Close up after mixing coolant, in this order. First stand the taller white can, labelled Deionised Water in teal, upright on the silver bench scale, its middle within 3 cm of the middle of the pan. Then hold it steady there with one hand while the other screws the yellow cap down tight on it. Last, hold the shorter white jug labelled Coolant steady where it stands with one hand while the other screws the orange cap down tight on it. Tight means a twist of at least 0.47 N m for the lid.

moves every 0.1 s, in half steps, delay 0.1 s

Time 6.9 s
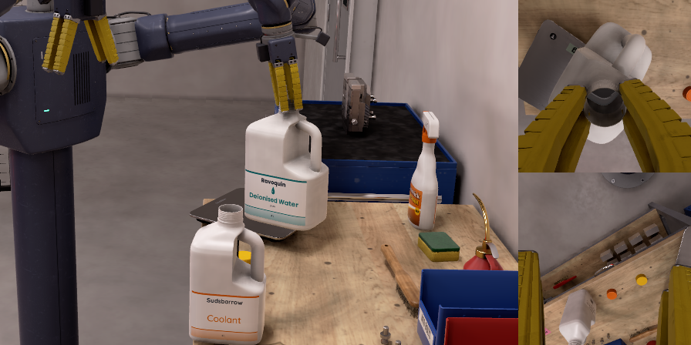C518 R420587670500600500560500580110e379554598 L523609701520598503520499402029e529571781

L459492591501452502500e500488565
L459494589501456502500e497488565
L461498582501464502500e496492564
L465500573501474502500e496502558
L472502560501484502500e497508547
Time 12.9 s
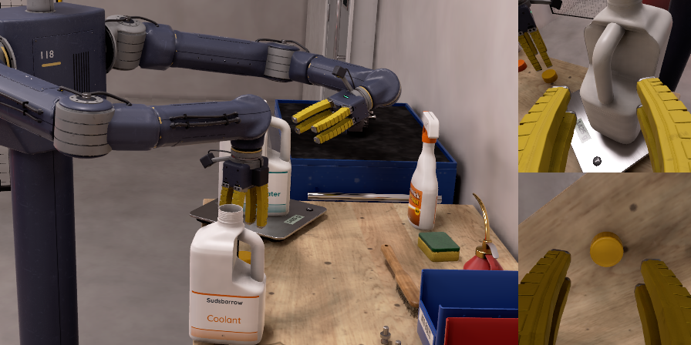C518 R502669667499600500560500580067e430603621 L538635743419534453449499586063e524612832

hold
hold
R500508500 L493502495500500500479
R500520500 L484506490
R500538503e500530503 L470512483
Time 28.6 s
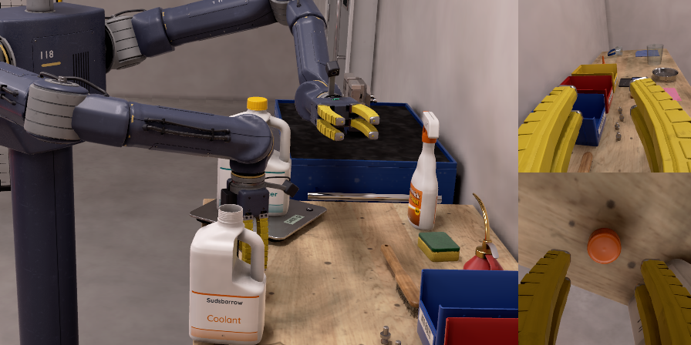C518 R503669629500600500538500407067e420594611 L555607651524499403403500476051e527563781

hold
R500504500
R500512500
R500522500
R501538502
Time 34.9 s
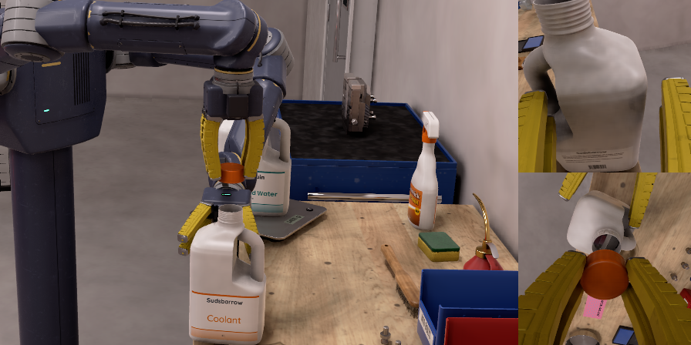C518 R496613594500600500598500521036e412558613 L491652602492526404400500508100e512589729

hold
hold
L500500500500500500460
L500500500500500500460
L500500500500500500460
L500500500500500500460
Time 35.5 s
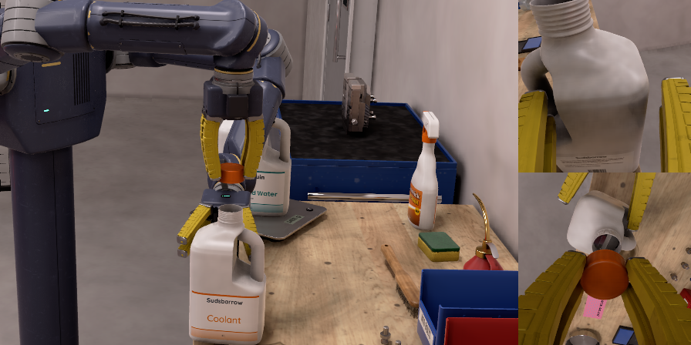C518 R496613594500600500598500521036e412558613 L491652601492526404400500508098e512589728

L500500500500500500460
L500500500500500500460
L500500500500500500490
L500500500498500501490
L500500500498502501490e500500500
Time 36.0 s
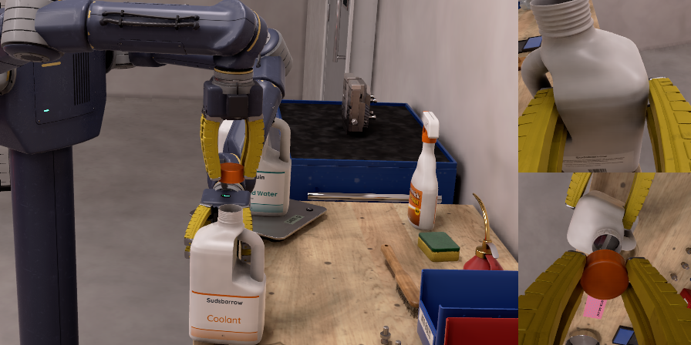C518 R496613594500600500598500521036e412558613 L491652601493526404400500508078e512588728

Le499500498
hold
hold
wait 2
R501512502
R501526502
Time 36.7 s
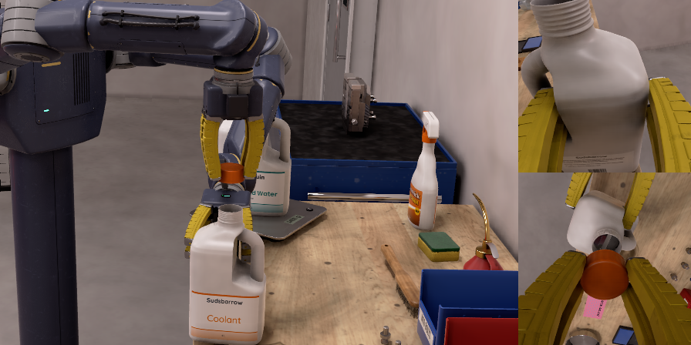C518 R496613594500600500598500521036e412558613 L491652601492526404400500508078e511588728

R501546502
R503556503
R503552503
R501540502
R500530500
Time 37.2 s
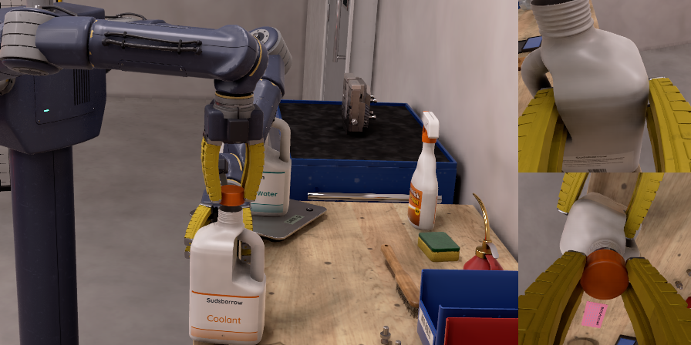C518 R496624594499600500598501521036e412564610 L491652601492526404400500508078e511588728

R500526500
R500518500
R500512500
hold
hold
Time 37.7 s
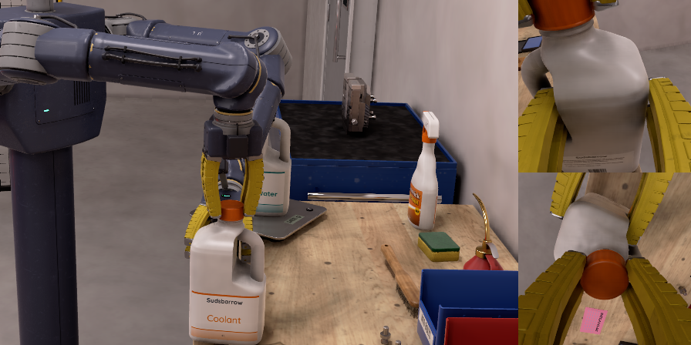C518 R496630595500600500598500521036e411568609 L491652601492526404400500508078e511588728

R500502500500518500500
R500502500500542500500
R500502500500570500500
R499504498500592500500
R499504498500604500500
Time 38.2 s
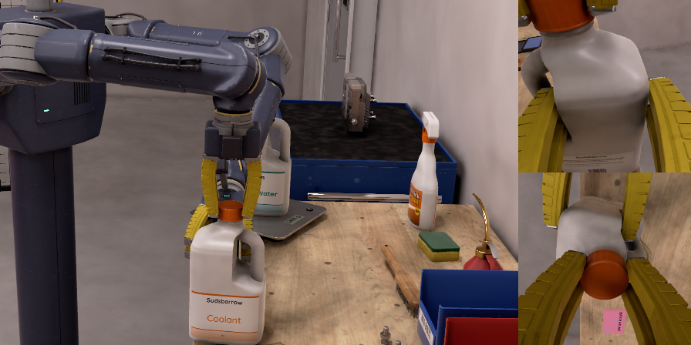C518 R496630595500600500600500492036e411568609 L491652601492526404400500508078e511588728

R499504498500610500500
R500504500500612500500
R498504501500610500500
R498502501500610500500e498516494
R498502501500610500500
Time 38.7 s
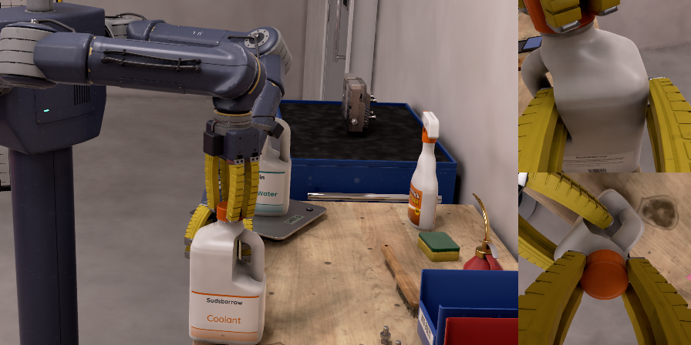C518 R496631595500600500547500412036e411570608 L491652601492526404400500508078e511588728

R498504501500612500500
R498504501500612500500
R498504501502610499500
R498504501502610499500
R498504501500610500500
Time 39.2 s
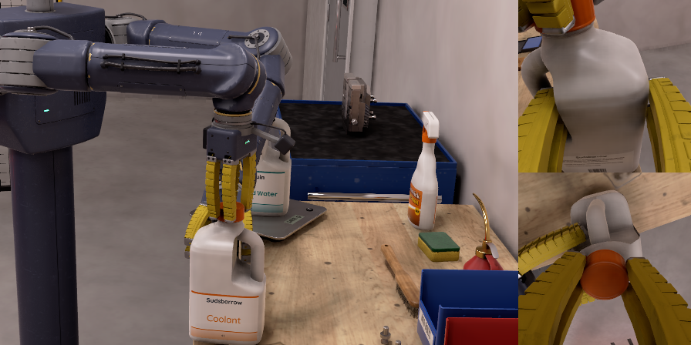C518 R496631595500600500449500414036e410573607 L491652601492526404400500508078e511588728

R498504501500610500500
R500504500502612499500
R500504500502612499500
R501502502500612500500
R501502502500610500500
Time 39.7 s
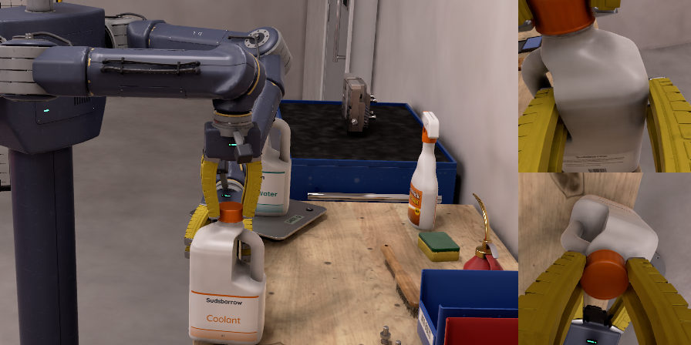C518 R496631595500600500400500499036e411575606 L491652601492526404400500509078e511588728

R500502500502606499500
R500504500502600499500
R500504500500592500500
R500502500500582500500
R500502500500568500500
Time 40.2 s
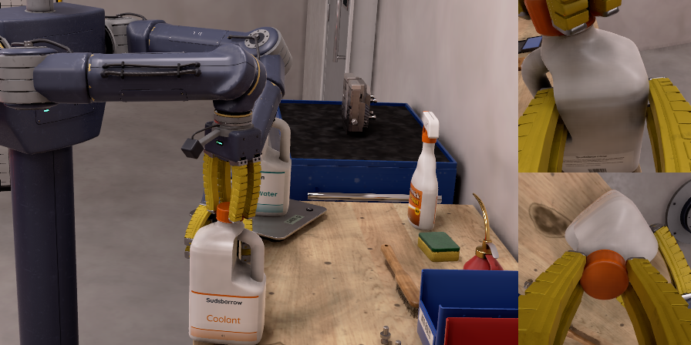C518 R496631595500600500441500581036e411578606 L491652601492526404400500509078e511588728

R500502500500556500500
R500502500500542500500
R500502500500530500500
R501502502500520500500
R501502502500516500500
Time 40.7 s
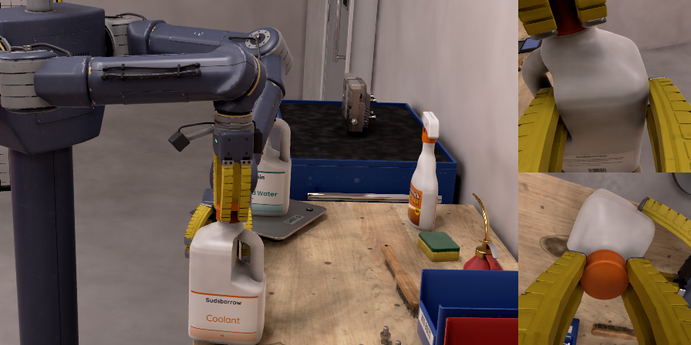C518 R496631595500600500481500598036e411580606 L491652601491526404400500509078e512588728

L500500497
L500500497498494501500
hold
hold
R503502500500508500536 L500500497498494501521
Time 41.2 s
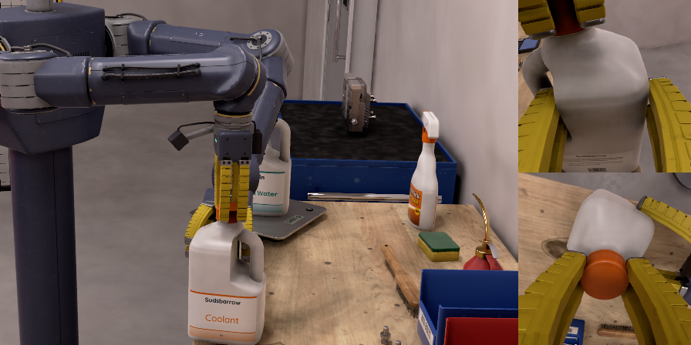C518 R496631595500600500485500599036e411580606 L491652601490527404401500511078e512589729

R503500500
hold
hold
R500498500 L500500500
R500496500 L500500503
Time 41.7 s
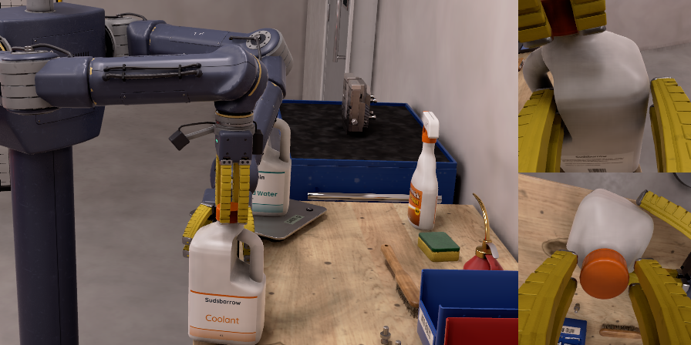C518 R496631595499600500488500599061e412580606 L491652601491526404400500509091e512589728

R500490500 L501498510
R499480498 L503494519
R497462500 L505488537
R490442501 L506480555
R477428501 L512468568
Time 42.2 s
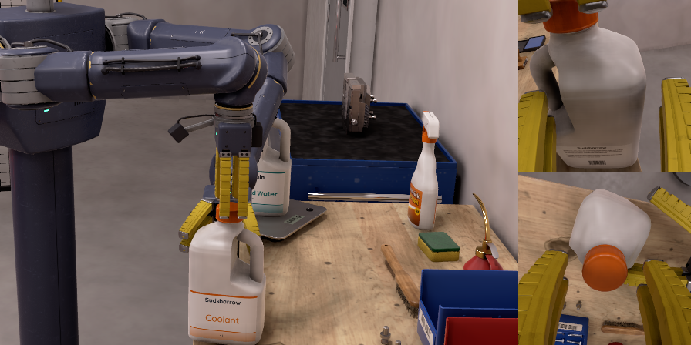C518 R496627595500600500488500599071e411577607 L491651606492526404400500508100e514586731

R463424499e467460488 L515456568
R455430499 L519450560
R453440497 L518448547
R463460499 L517458533
R477476501 L510474518
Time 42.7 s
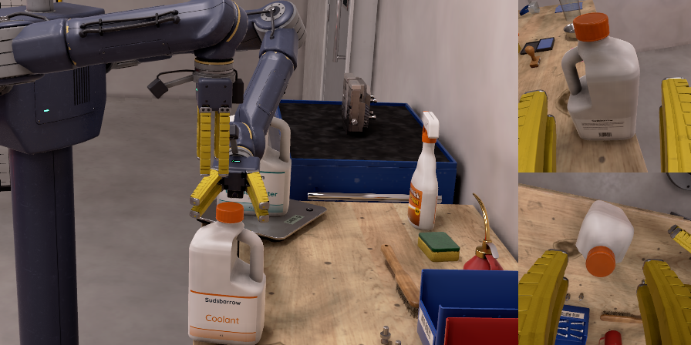C518 R487608594500600500488500599071e403567604 L495639622492526404400500508100e520574746

R490490498 L506490508
hold
hold
hold
hold
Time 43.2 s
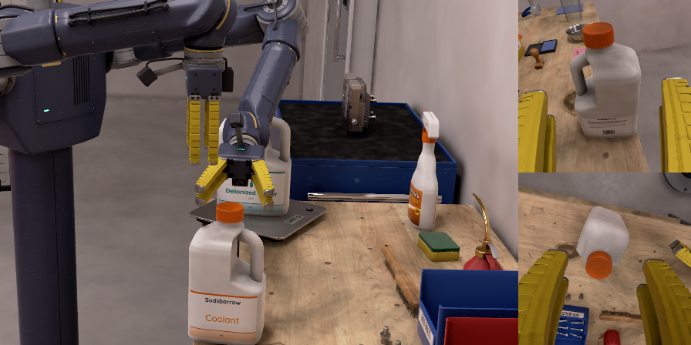C518 R484605594500600500488500599071e400565603 L497636624492526404400500508100e521571750

hold
hold
hold
hold
hold
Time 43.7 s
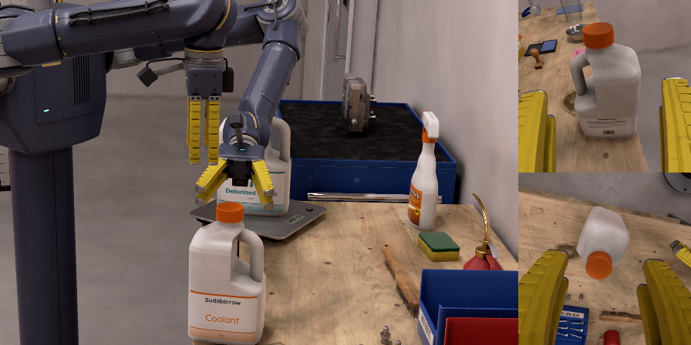C518 R484605594500600500488500599071e400565603 L497636624492526404400500508100e521572750

hold
hold
hold
hold
hold
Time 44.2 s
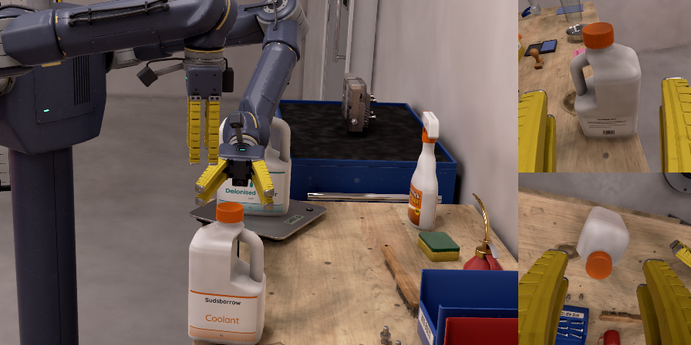C518 R484605594500600500488500599071e400565603 L497636624492526404400500508100e521572750

done
